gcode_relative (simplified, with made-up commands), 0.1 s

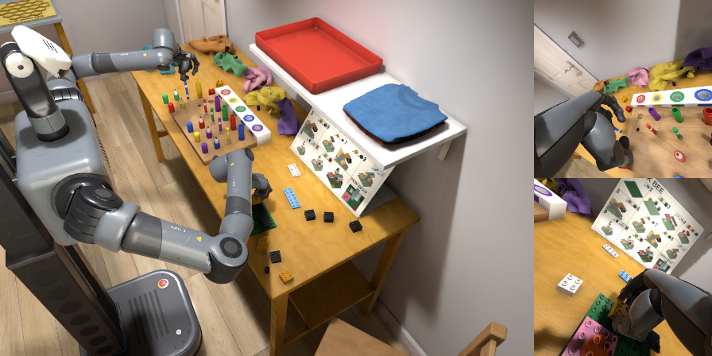R 535 -32 52, 0 0 -100, 100 -4 0, 26, tips 16 26 123, 25 68 124, 6 68 124, -14 42 56. L 496 499 234, -1 0 -100, -70 -72 1, 13, tips 17 -26 107, 26 -67 109, 6 -44 75, -13 -40 67. Base. Camera 193 -824 1045, 30 62 -72, 90 -43 1

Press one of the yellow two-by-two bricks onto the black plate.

T1 G91 G1 X-0.2 Y-0.5 Z0.6 A0.0 B0.0 C0.0 S12.4
T1 M100 (thumb) -1.0 -9.6 2.5
T1 M100 (index) 0.5 5.1 1.1
T1 M100 (middle) 0.0 4.5 1.5
T2 G91 G1 X0.4 Y-0.2 Z0.1 A0.0 B0.0 C0.0 S12.5
